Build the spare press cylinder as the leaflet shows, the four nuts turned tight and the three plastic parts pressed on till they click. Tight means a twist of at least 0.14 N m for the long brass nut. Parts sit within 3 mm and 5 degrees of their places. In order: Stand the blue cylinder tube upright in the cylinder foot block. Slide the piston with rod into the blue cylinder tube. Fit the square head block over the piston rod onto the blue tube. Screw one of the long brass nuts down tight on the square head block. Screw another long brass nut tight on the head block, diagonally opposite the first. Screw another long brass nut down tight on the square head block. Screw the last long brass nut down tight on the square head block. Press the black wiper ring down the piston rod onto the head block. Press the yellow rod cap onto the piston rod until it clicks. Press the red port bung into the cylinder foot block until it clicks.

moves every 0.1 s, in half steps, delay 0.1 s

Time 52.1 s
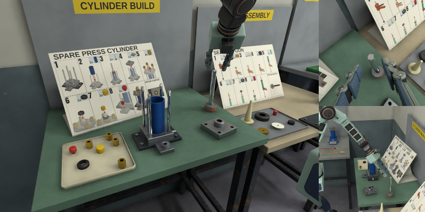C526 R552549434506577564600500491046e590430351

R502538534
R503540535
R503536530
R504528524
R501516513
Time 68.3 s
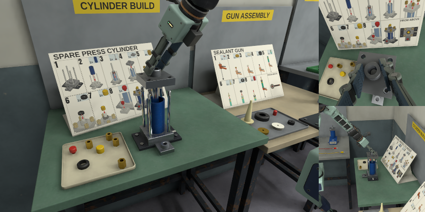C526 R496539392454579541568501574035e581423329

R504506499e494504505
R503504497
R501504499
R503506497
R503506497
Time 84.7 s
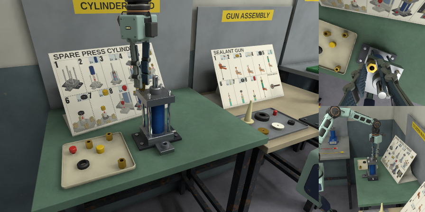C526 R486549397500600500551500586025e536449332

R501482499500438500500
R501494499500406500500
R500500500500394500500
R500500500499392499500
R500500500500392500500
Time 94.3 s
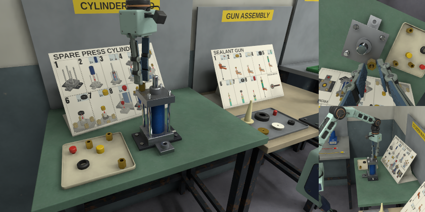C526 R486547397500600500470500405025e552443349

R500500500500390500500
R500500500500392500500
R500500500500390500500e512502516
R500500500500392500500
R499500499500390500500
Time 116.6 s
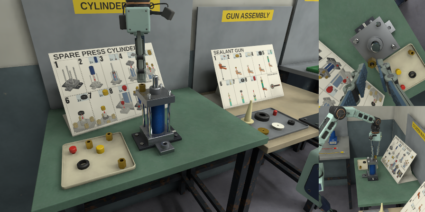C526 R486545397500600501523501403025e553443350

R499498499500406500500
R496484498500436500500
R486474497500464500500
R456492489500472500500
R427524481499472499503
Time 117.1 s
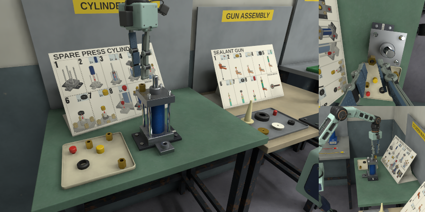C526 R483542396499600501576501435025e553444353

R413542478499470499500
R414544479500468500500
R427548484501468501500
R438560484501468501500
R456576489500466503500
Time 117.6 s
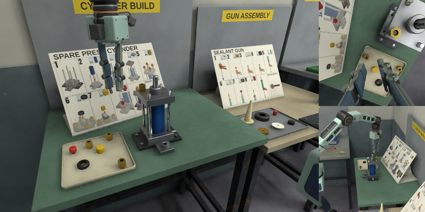C526 R462553391500600500592500460028e537461356

R473584495500466503503e471546508
R487586498500470503500
R496586498501472501500
R501570501501478501500
R501548501500484500500
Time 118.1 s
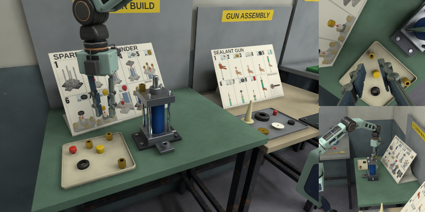C526 R457576389500600500599500488031e532473359

R500522500
hold
hold
hold
hold
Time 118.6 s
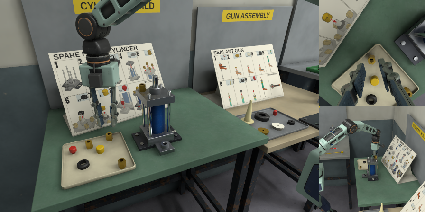C526 R457581389500600500600500493031e531474360

R500516500
R500532500
R500542500
R500540500
R500534500
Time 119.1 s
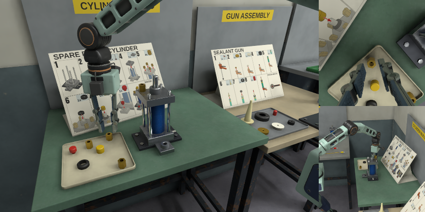C526 R457588389500600500600500493031e529479361

R500526500
R500512500
R500502500
R500500500501498501482
hold
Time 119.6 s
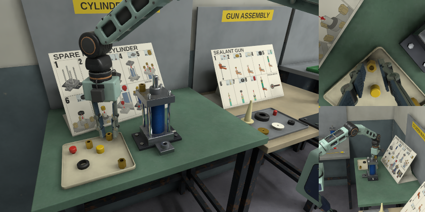C526 R457592389500600500600500494030e529480361

R500500500500500500500
hold
hold
hold
R500500500500500500493
hold
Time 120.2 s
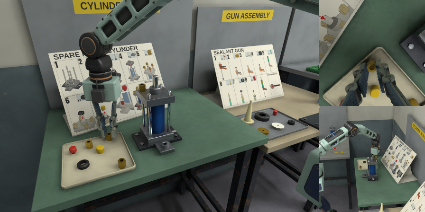C526 R457592389500600500600500494018e529480361

R500500500500500500504
hold
hold
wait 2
R500472500500496500500
R500444500500492500500
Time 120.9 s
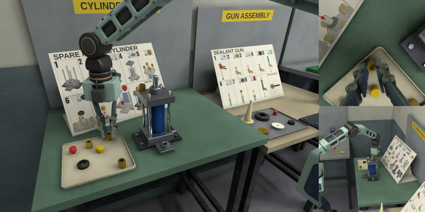C526 R457592389500600500600500494018e529479361

R507418496500490500500
R517410486499488499500
R536412474499486499500
R552426462500486500500
R562432455500486500500
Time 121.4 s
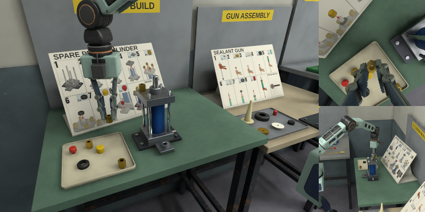C526 R462570385499600500600501505018e539460357

R566434454499486499500
R569436462497486497500
R573432475497484497500
R574430491499484499500
R575430507499486499500
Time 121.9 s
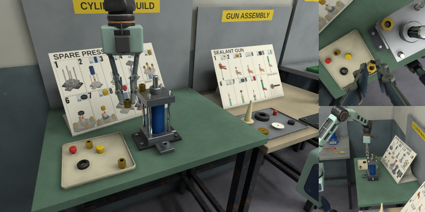C526 R481551376499600500598501519018e558439350

R574432523499486499500
R572434536499486499500
R572438545499486499500
R567454544499484499500
R548504534499482499500
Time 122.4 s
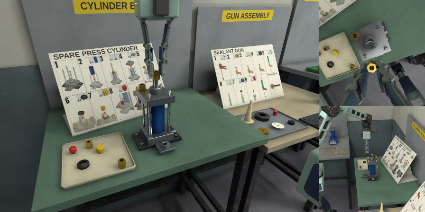C526 R501533384499600500595501532018e575430345

R529554519500484497500
R512568510500488497500
R503550503500492500500
R500526500501496501500
hold
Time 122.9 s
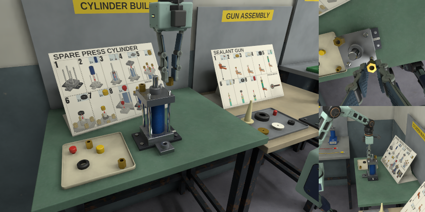C526 R507545388500600499590501543018e574433350

hold
hold
hold
R500504500
R501508501
R500512503
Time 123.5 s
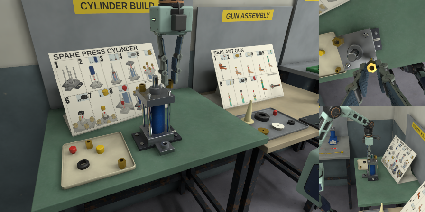C526 R507546388499600500590501544018e574433350

R499512501
R500512500
R500510500
R500510500
R500508500
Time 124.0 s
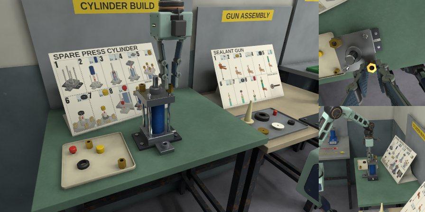C526 R507549388499600500590501543018e573434351

hold
R500500500
hold
hold
R500500500500546500500
R500500500500592500500
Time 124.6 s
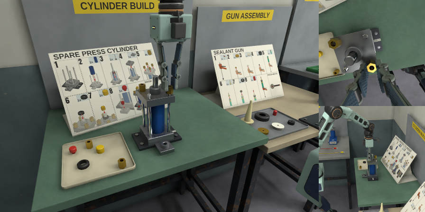C526 R507550388499600500592501539018e572434351

R500500500500606500500
R500500500500608500500e480494475
R500500500500608500500
R500500500500606500500
R500500500500608500500
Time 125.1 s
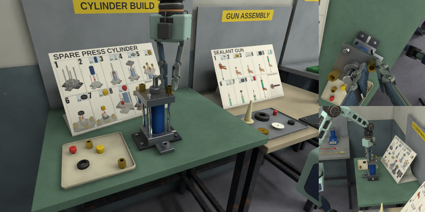C526 R507550388499600500582501443018e567433345

R500500500500608500500
R500500500500608500500
R500500500500608500500
R500500500500608500500
R501500499500608500500
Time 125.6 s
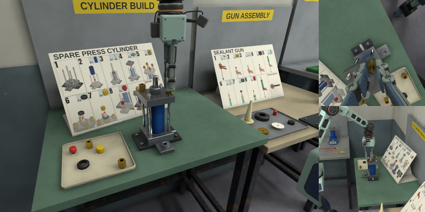C526 R506550388500600501494501400018e563432341

R501500499500610500500
R501500499500606500500
R501500499500610500500
R501500499500608500500
R501500499500606500500
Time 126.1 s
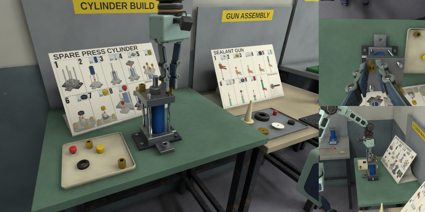C526 R507550389500600500411500454018e560433336

R501500499500608500500
R501500499500608500500e479504478
R501500499500608500500
R501500499500606500500
R501500499500608500500
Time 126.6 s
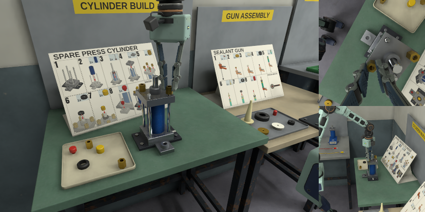C526 R507550389500600500415500552018e555434331

R501500499500610500500
R501500499500610500500
R501500499500608500500
R500500500500608500500
R500500500500606500500
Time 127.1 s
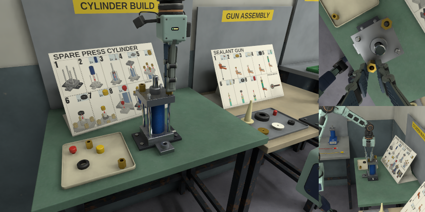C526 R507550389500600499501501600018e550436326

R500500500500598500500
R500500500500564500500
hold
hold
R500500500500500500500
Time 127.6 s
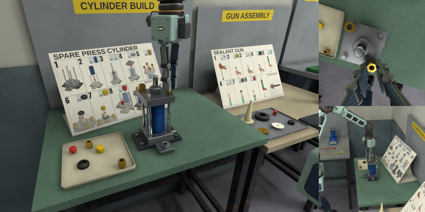C526 R507550389500600500556501583018e547437324

hold
R500500500500500500510
R500500500500500500507
hold
hold
R500498500500498500500
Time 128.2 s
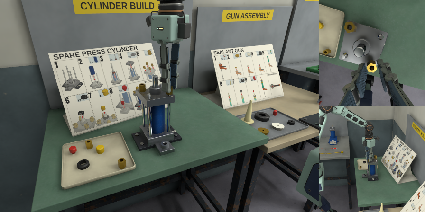C526 R507550389500600500556501583025e547437324

R500486500500488500500
R500476500500472500500
R500482500500438500500
R500494500500408500500
R500500500500394500500
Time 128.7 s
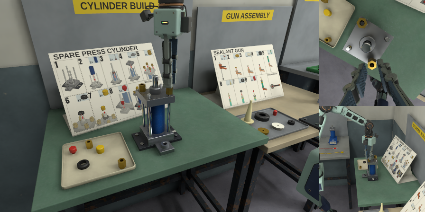C526 R507547388500600500515500599025e551435326

R500500500500390500500
R500500500500388500500
R499500501500388500500
R500498500500392500500e512496510
R500500500500392500500
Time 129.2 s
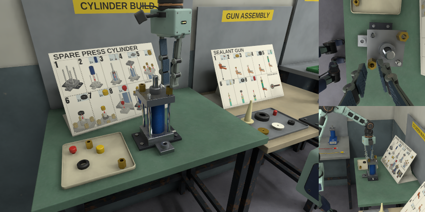C526 R507546389500600500422500562025e556433330

R500500500500390500500
R501500501500390500500
R500500500500388500500
R500500500500388500500
R500500500500390500500
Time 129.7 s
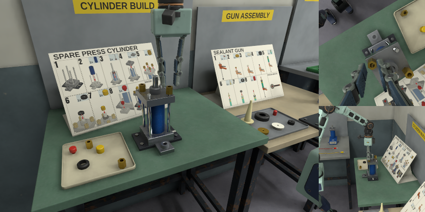C526 R507546389500600501407500463025e560432335

R500500500500392500500
R500500500500392500500
R500500500499392499500
R500500500499392499500
R500500500500390500500
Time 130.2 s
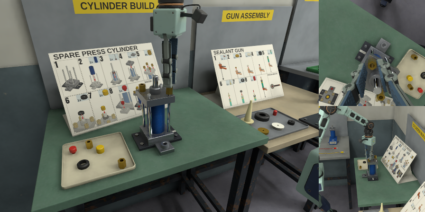C526 R507546388500600500484500401025e564432340

R500500500500388500500
R500500500500390500500
R500500500500390500500
R501500499500390500500
R501500499500390500500e510502510
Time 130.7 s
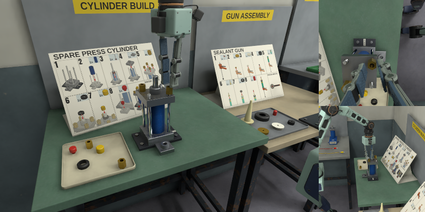C526 R507546388500600500579500438025e568432344

R500504500500398500500
R499514501500424500500
R501524501500456500500
R500518500500482500500
R499506499
